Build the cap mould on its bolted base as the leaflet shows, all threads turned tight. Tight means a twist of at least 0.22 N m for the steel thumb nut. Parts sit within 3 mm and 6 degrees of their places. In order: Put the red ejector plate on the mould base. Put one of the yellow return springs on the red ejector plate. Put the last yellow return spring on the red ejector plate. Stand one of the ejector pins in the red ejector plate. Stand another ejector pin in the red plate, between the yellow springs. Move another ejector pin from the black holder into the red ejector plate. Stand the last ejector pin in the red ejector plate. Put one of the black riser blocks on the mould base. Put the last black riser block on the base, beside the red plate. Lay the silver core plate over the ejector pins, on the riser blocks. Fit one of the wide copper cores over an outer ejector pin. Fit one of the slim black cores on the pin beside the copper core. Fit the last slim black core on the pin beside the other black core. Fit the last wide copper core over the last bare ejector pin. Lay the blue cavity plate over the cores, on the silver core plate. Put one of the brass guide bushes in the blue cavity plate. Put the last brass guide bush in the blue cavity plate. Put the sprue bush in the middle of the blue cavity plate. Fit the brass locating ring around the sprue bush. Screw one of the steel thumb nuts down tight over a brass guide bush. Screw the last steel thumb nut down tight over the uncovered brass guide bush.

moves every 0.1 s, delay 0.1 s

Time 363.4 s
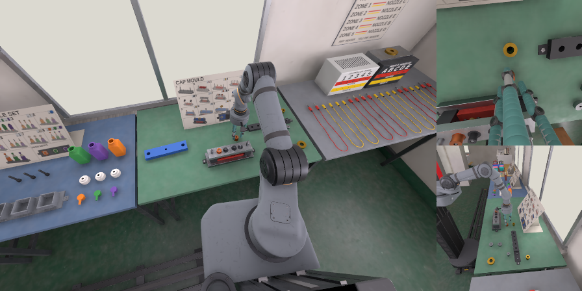C556 R530710410500600500562500578039e537587376 E492557

R501509500
R500504500
hold
hold
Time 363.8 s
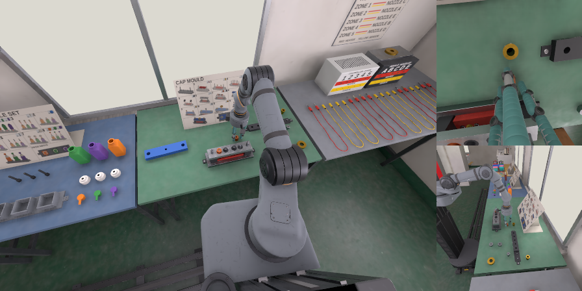C556 R531714410500600500562500578039e537591377 E492557

hold
R500500500500500500480
hold
hold
hold
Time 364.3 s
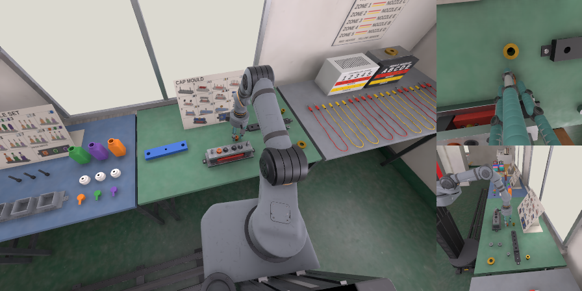C556 R531714410500600500562500578032e537591377 E492557

hold
hold
R500500500500500500493
R500500500500500500504
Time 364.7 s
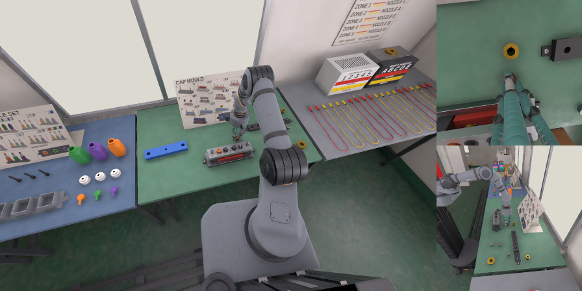C556 R531714410500600500562500578024e537591377 E492557

R500499500
R500494500
R500488499
R500477497
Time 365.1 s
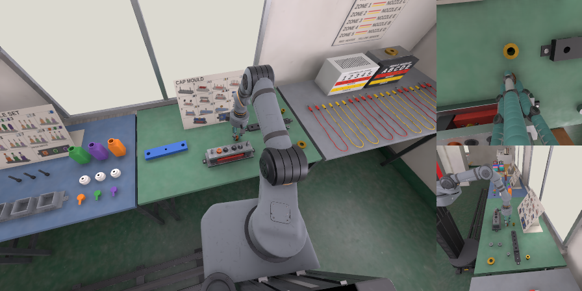C556 R531713410500600500562500578024e537590377 E492557

R501466493
R502459483
R503458473
R504464462
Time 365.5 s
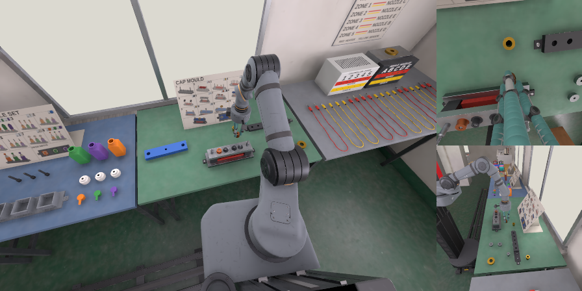C556 R531699406500600501562500578024e538577372 E492557

R504473456
R504482459
R503490467
R502500479
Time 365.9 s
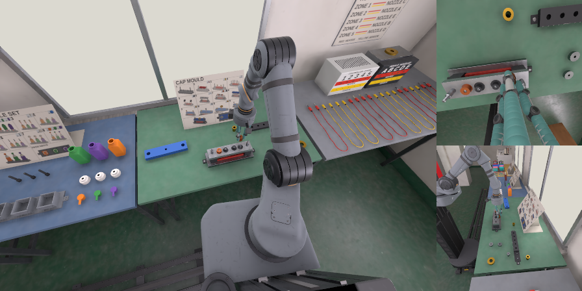C556 R533686389500600501562499578024e540561361 E492557

R501507490
R501507497
hold
R500499500
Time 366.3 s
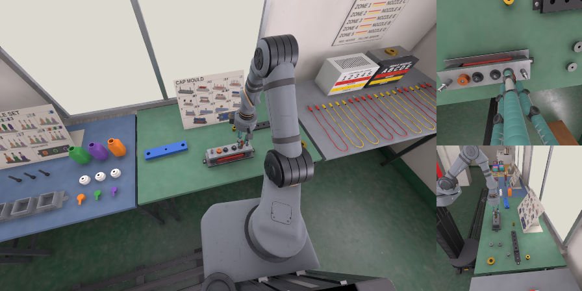C556 R534688383500600500562500578024e540560360 E492557

hold
hold
hold
R499501500
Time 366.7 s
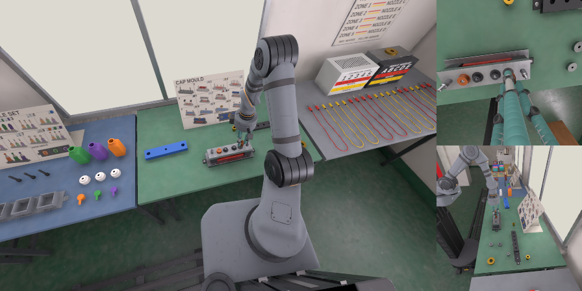C556 R534688383500600500562500578024e540560360 E492557

R499503500
R499504500
R500505499
R500506499
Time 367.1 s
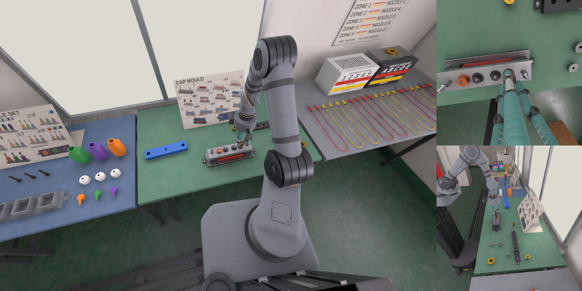C556 R533689383500600500562500578024e540561360 E492557

R500505500
R500505500
R500505500
R500505500
